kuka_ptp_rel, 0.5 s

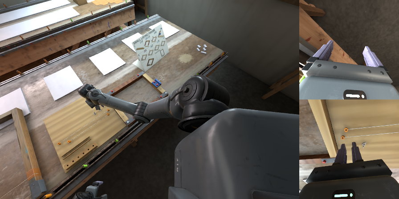R joints 29 7 11 67 8 -97 16, 577 -387 902, 0 0 -100, 60 80 0, 20. L joints 8 -2 -15 77 -7 -86 22, 464 128 783, 0 0 -100, 0 100 0, 94. Torso joints 537. Base. Head -83 60. Camera 168 -66 1654, 6 -49 -87, -99 -12 0

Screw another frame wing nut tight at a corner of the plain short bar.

R: PTP_REL {A1 10.91, A2 1.83, A3 -1.00, A4 -13.43, A5 3.10, A6 2.47, A7 5.76}
